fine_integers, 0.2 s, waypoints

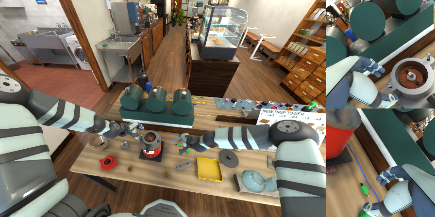R 485 -44 909, -2 9 -100, 92 40 2, 49, tips 13 8 104, 20 70 105, 5 70 106, -9 34 55. L 455 207 1008, 1 -34 -94, -100 -4 1, 49, tips 13 -9 104, 20 -70 106, 5 -71 105, -8 -34 55. Base. Head 10 45. Camera 135 14 1563, 69 12 -71, 17 -98 0
48514,-4384,90892,-16847,-25677,-1040,4930,1271,812,10415,1991,6988,10527,500,7018,10559,-852,3392,5524,45470,20735,100759,20781,-19897,3563,4919,1251,-882,10435,1979,-7024,10558,482,-7096,10499,-815,-3365,5517,0,0,0,1758,7843

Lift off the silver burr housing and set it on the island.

47917,-279,94697,-17864,-24319,-1746,4939,1275,823,10417,1989,7008,10528,497,7035,10561,-851,3367,5506,45460,20804,100750,20778,-19895,3565,4929,1250,-834,10432,1982,-7003,10558,484,-7075,10496,-817,-3364,5527,-15,11,1,1762,7842
